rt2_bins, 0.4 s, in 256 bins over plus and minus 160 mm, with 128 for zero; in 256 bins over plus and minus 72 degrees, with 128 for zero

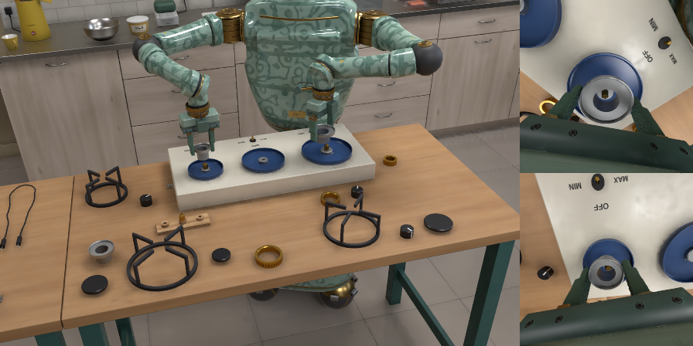R 474 -253 132, 0 0 -100, -50 87 0, 51. L 322 100 131, 0 0 -100, -86 51 0, 79. Base. Camera 1862 205 947, -83 -17 -53, -18 98 -4

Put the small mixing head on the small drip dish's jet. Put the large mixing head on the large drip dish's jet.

0 137 133 107 128 128 128 162 133 136 106 128 128 128 98 128 128 128
